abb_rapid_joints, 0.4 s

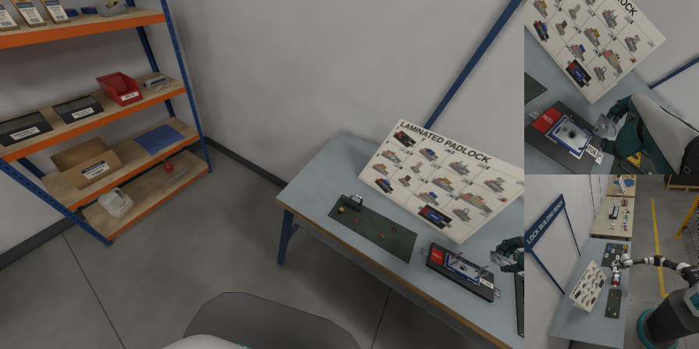R joints 5 58 83 47 -56 17, 451 -604 109, -1 0 -100, 94 -34 -1, 35, tips 15 22 124, 24 71 125, 6 71 125, -10 43 56, -22 42 51. Torso joints 441. Base. Camera 69 14 691, 66 19 -73, 26 -96 -1
MoveAbsJ [5.1,57.7,83.0,47.1,-55.8,16.6], vmax, fine, tool0;
g_MoveTo 34.6;
Set_thumb [14.7,21.8,124.4];
Set_index [23.7,71.3,125.2];
Set_middle [6.0,71.5,125.5];
Set_ring [-10.5,42.9,55.8];
Set_little [-22.2,42.3,50.7];
Set_torso [441.3];
Set_base [0.0,0.0,0.0];

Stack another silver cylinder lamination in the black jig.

MoveAbsJ [1.2,53.9,90.9,37.1,-58.4,28.4], vmax, fine, tool0;
g_MoveTo 19.9;
Set_thumb [16.0,43.8,119.3];
Set_index [22.6,60.6,123.4];
Set_middle [5.6,60.7,122.3];
Set_ring [-10.8,42.7,55.6];
Set_little [-21.8,42.3,50.5];
Set_base [0.1,-0.1,0.0];
